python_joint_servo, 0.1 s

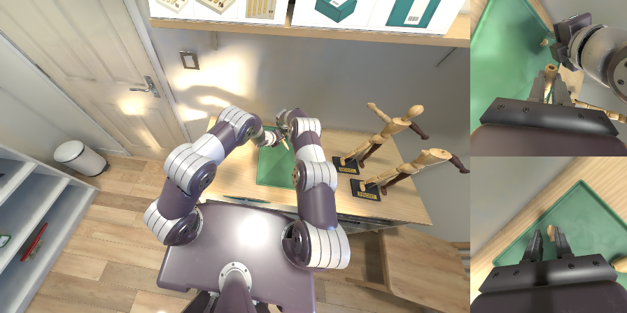R joints -5 75 3 54 -43 29 -107, 698 -208 58, 43 -30 -85, -55 -84 1, 27. L joints -30 44 33 74 -27 -24 -95, 568 -153 127, 57 -55 -61, 16 -66 74, 19. Torso joints 761. Base. Camera 12 9 802, 51 8 -86, 15 -99 0
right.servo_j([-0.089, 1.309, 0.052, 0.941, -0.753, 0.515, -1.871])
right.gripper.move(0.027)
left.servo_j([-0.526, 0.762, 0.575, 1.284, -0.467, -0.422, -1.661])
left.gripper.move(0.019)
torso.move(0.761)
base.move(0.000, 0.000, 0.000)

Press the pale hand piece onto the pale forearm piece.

right.servo_j([-0.075, 1.378, 0.029, 0.878, -0.728, 0.525, -1.903])
right.gripper.move(0.030)
left.servo_j([-0.526, 0.763, 0.575, 1.283, -0.467, -0.421, -1.660])
left.gripper.move(0.000)
